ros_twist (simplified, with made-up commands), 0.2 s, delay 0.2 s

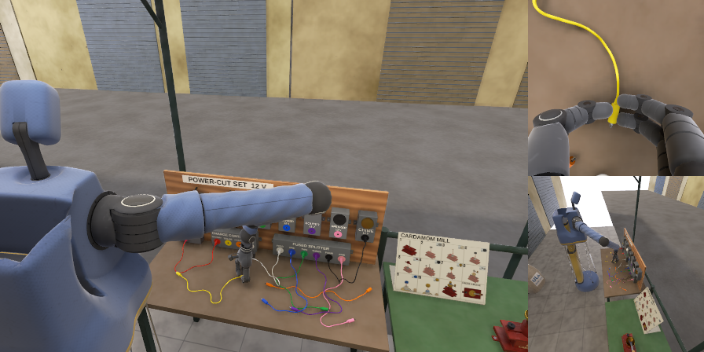R 587 -391 18, -1 14 -99, 91 41 5, 5, tips 0 -16 158, 15 11 160, -15 11 160. Base. Camera -585 -667 1197, 88 12 -46, 13 -99 -1

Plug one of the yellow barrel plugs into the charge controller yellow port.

twist: {linear: {x: 0.001, y: 0.002, z: -0.012}, angular: {x: 0.00, y: 0.00, z: 0.00}}
gripper: {position: 0.000}
thumb: {thumb_x: 0.000, thumb_y: 0.000, thumb_z: 0.000}
index: {index_x: 0.000, index_y: 0.000, index_z: 0.000}
middle: {middle_x: 0.000, middle_y: 0.000, middle_z: 0.000}
cmd_vel: {linear: {x: 0.000, y: 0.000}, angular: {z: 0.00}}
